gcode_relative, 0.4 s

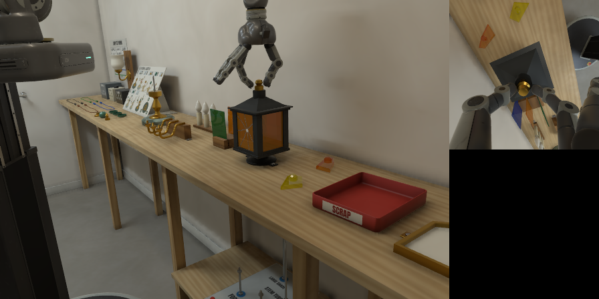R 625 238 262, 0 0 -100, -98 -17 0, 29, tips 0 -28 176, 30 124 157, 0 25 178, -30 124 157. Base. Camera 565 -871 382, -5 96 -29, 100 3 -6

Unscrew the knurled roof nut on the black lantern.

G91 G1 X-0.4 Y0.4 Z0.3 A-0.3 B0.1 C-25.4 S11.3
M100 (thumb) 0.0 4.3 -1.8
M100 (middle) 0.0 -9.9 -2.9
M100 (ring) 0.0 -0.7 1.0
